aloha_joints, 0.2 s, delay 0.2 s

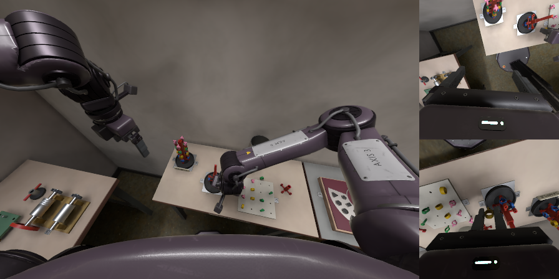R joints 84 23 -119 118 -63 -37 -158, 361 -67 115, 30 2 -95, 33 93 13, 21. L joints 152 49 -136 124 -75 33 124, 394 241 404, 0 0 -100, -50 -87 0, 110. Torso joints 852. Base. Camera 131 0 757, 62 -1 -78, -2 -100 0
[2.655, 0.858, -2.371, 2.172, -1.309, 0.579, 2.162, 1.00, 1.460, 0.408, -2.082, 2.056, -1.093, -0.646, -2.766, 0.19, 0.852, 0.000, 0.000, 0.000]

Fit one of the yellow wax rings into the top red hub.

[2.655, 0.858, -2.370, 2.173, -1.309, 0.580, 2.164, 1.00, 1.496, 0.330, -2.035, 1.964, -1.064, -0.543, -2.939, 0.19, 0.852, 0.000, 0.000, 0.000]
